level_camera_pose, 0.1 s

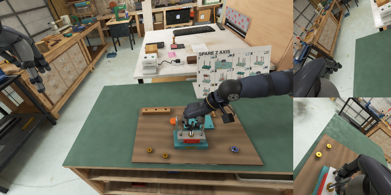R 131 502 364, 0 100 0, -97 0 23, 3, tips 14 37 124, 24 55 126, 6 54 125, -10 41 57, -22 41 52. L -287 149 300, 0 100 0, 44 0 -90, 96, tips 15 12 123, 21 -106 124, 4 -106 125, -13 -107 122, -28 -104 102. Base. Camera 646, -9 64 76, 99 13 0
R533626341500600500403500523003t500500500i500500500m500500500r500500500l500500500 L428537325500600500544500410096t500500500i500500500m500500500r500500500l500500500 B500500500

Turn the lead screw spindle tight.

R532626341500600500417500556000t501508498i499496499m500496498
